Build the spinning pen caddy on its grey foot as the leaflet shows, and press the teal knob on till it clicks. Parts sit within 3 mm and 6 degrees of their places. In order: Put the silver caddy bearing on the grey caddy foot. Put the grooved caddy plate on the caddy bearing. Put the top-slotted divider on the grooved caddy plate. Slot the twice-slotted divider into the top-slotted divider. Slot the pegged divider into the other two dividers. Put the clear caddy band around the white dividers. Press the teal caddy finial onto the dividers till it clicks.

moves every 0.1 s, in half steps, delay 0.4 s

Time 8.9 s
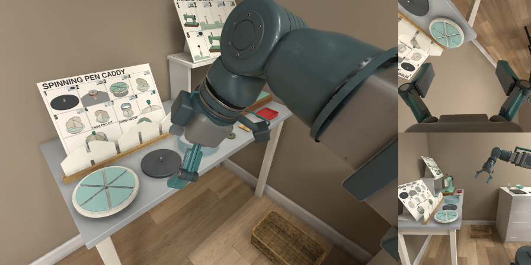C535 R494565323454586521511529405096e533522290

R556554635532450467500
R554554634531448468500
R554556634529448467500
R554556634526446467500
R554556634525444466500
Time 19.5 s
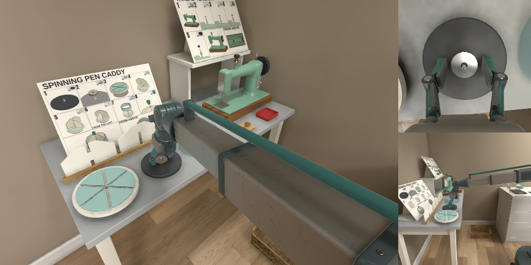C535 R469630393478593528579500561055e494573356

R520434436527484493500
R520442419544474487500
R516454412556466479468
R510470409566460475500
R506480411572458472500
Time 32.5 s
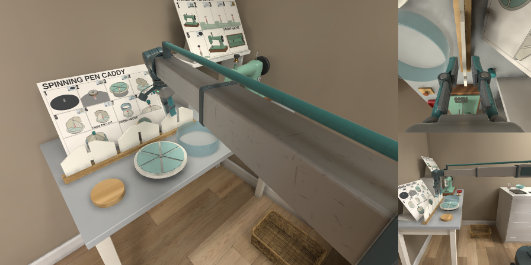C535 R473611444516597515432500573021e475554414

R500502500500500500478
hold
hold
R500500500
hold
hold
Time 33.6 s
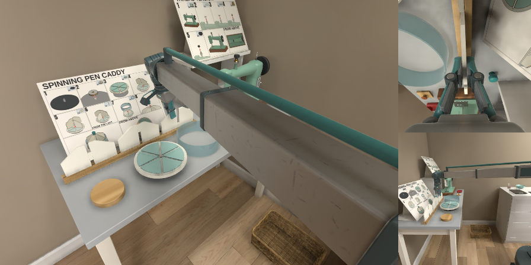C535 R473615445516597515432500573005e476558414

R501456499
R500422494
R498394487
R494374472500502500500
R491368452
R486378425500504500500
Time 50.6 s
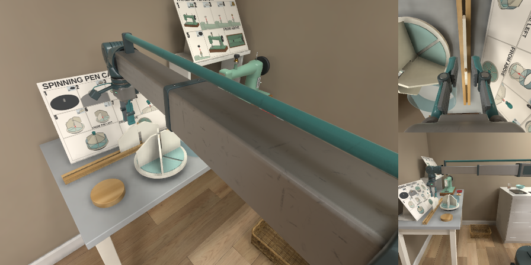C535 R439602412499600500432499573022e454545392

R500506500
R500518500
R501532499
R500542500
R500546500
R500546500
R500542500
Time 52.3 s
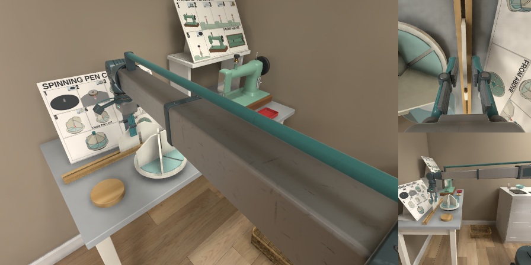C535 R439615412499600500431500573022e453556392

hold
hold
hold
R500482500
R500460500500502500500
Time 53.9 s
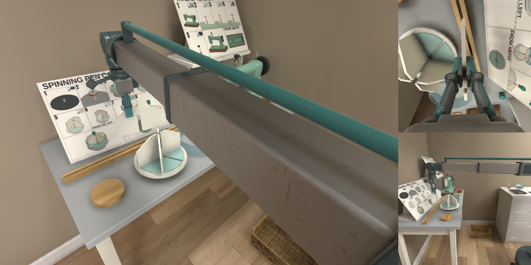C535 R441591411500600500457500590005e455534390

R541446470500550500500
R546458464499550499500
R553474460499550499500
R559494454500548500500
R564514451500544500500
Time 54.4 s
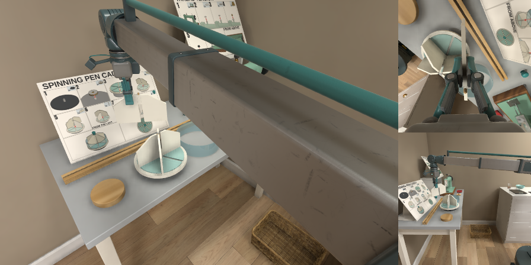C535 R446578407500600500490500599005e461522386

R557528455500534500500
R545532465499522499500
R528524480
R515514490
hold
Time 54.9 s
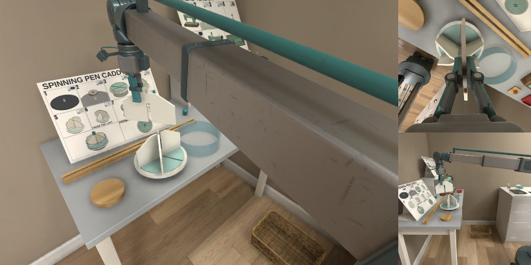C535 R457575399500600500522500598005e471522377

hold
hold
hold
R500506500501502501500
R500512500503502503500
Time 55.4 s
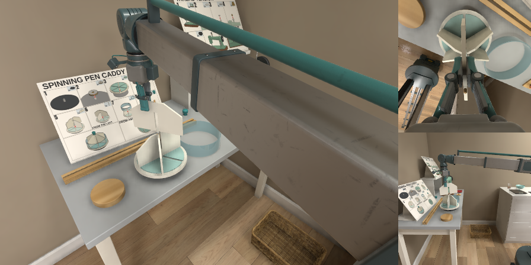C535 R461579395501600499529500596005e475524375

R500518500
R500522500
R500528500
R500536500
R500546500
R500554500
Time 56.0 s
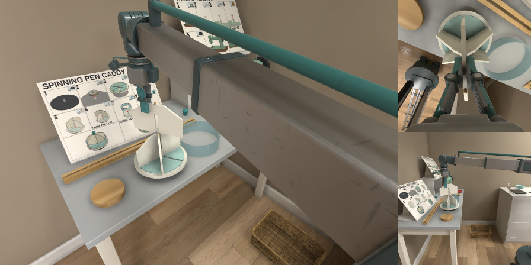C535 R461581395499600501530500596005e475527374

R500558500
R500560500
R500560500
R500560500
R500560500
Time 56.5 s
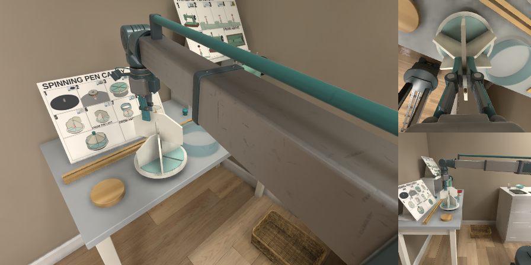C535 R461589395499600501530500596005e475532374

R500556500
R500546500
R500536500
R500526500
R500520500
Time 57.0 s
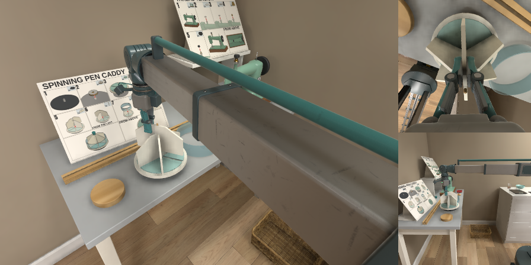C535 R461602395499600501530500596005e475545374

hold
hold
hold
hold
hold
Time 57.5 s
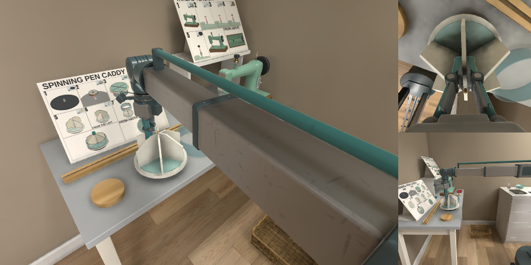C535 R461607395499600501530500596005e475550374

R500504500500500500514
R500504500500500500509
hold
R500500500
R501488499
R500470500
R501450501
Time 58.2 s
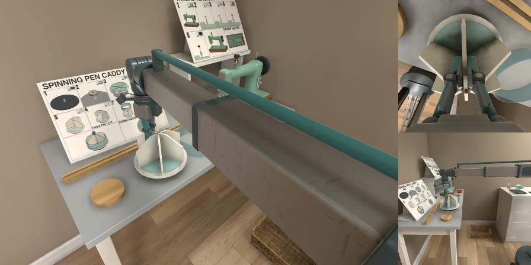C535 R461608395500600501530499596016e475550374

R501436501
R514428508501504501500
R536424518503510503500
R567430534506520506500
R594440550509534508500
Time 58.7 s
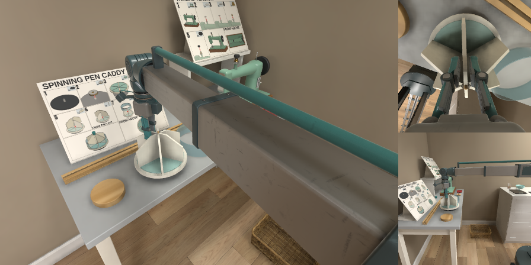C535 R461603395500600501530499596015e475545374

R615462562511544511509
R628484569516552512500
R633504570517556514500
R633524570517558517500
R630540570517558517500
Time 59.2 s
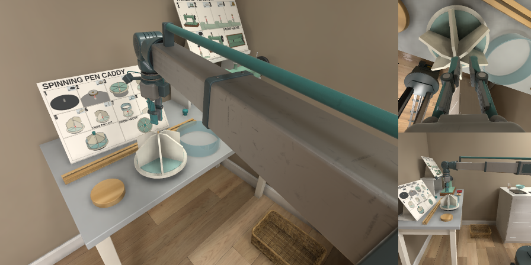C535 R472590401497600504541498591015e488534377

R625554569519558518500
R623568566519556518500
R618578562517554520500
R611584558516550518500
R601588554513542515500
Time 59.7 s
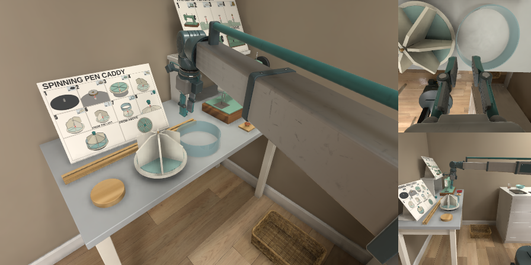C535 R494592413491598516569495572024e509537381

R586582547510532510500
R567570534506522506500
R544550523
hold
R511512505
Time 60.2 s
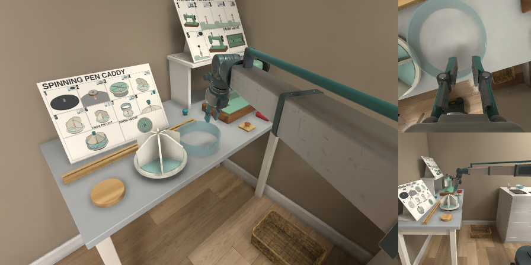C535 R517606425487595530590498544024e531551384

hold
hold
hold
R497514506
R494528509
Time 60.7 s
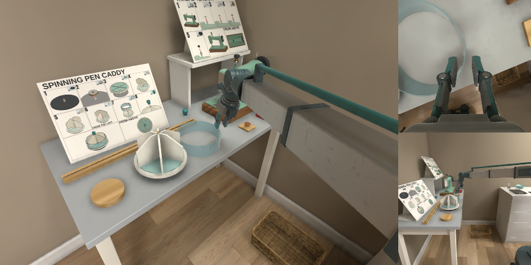C535 R526616430488593534594500535024e539560387

R492540514
R493546516
R493544516
R493542516
R496536513
R496530510
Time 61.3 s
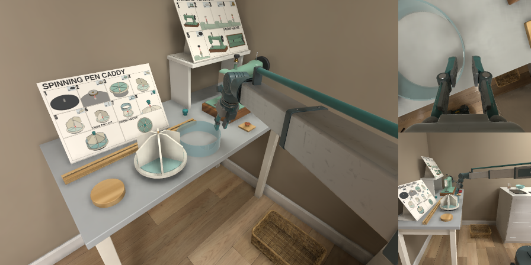C535 R525620431488593533594500535024e538565388

R499520507
R499510504
hold
hold
R500500500500500500476
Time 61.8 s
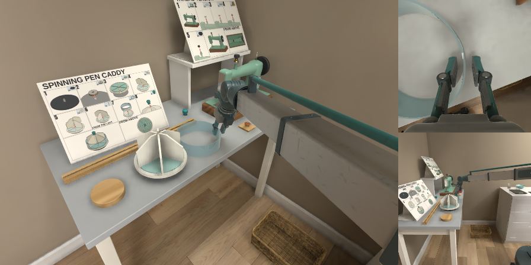C535 R524627434488593533594500535024e537570391

hold
hold
hold
hold
hold
hold
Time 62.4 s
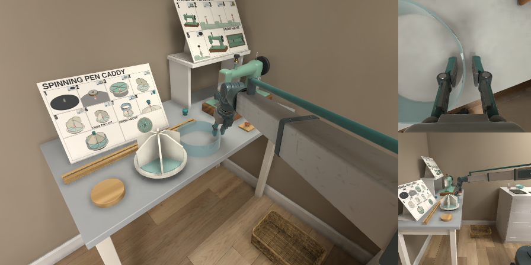C535 R524628434488593534594500535017e537572391

hold
hold
hold
R501484501
R504466504
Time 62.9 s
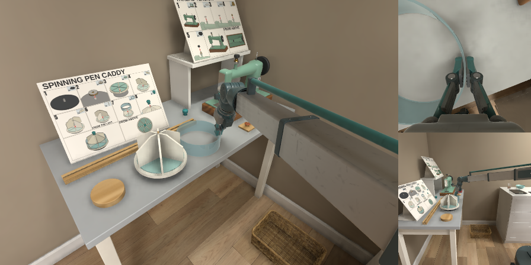C535 R524628434488593534594499535002e537572391

R507450507
R509442508
R507432507
R506418506499502501500
R500394500500504500500
R491378489500506500500
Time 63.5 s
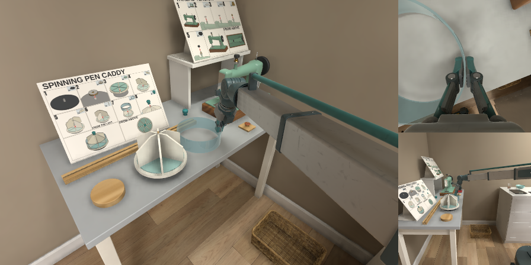C535 R525623435488593534594499535002e537568392

R474370475500506500500
R458374457500506500500
R441390440
R427410426501502499500
R412440412
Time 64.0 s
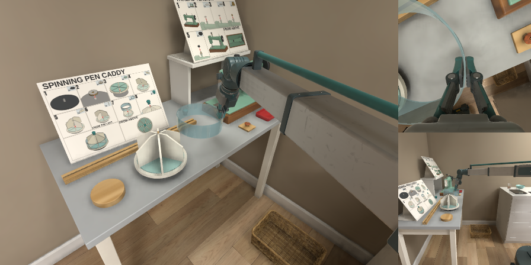C535 R524603434489593534595499532002e537549391

R404472404500498497500
R401506401
R404532404
R412556412500496500500
R422566422
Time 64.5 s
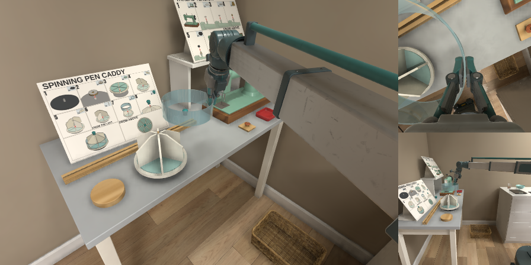C535 R512587422490593534595498531002e527535381

R440564439500494500500
R456552457
R474532475
R487518487
hold
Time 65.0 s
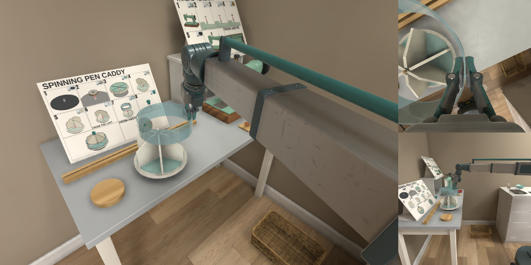C535 R493596404491593534594497533002e510543362

hold
hold
hold
R500506497
R500512497501500501500
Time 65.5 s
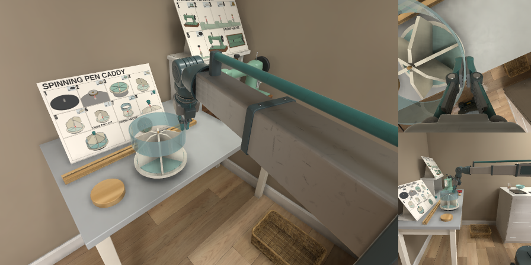C535 R490600401491593534594497534002e507546359

R500520497
R500524497
R500532497
R501540499
R500548500
R500552500
R500552500
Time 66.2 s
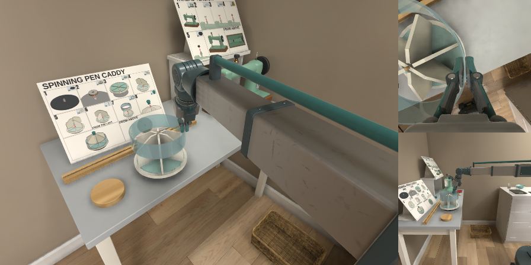C535 R490603400490593535594497534002e507550358

R500552500
R500544500
R500536500
R500528500
R500522500
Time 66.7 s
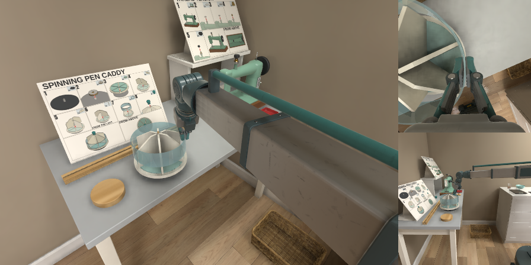C535 R490613400490593535594497534002e507558358

R500514500
hold
hold
hold
hold
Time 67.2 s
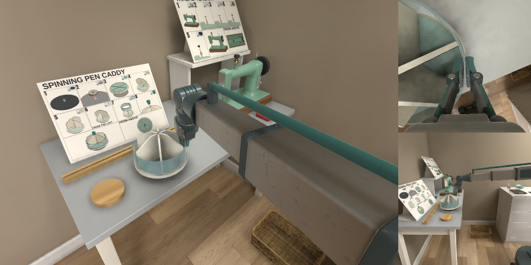C535 R490619400490593535594497534002e507563358

hold
R500502497
hold
hold
R500502500500500500514
R500502500500500500509
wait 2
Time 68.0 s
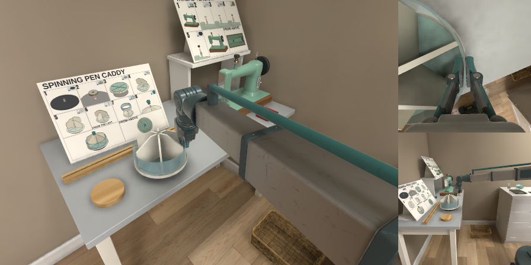C535 R490620400490593535594497534002e507564358

R500490500
R500472500
R500452500
R500438500
R509430506
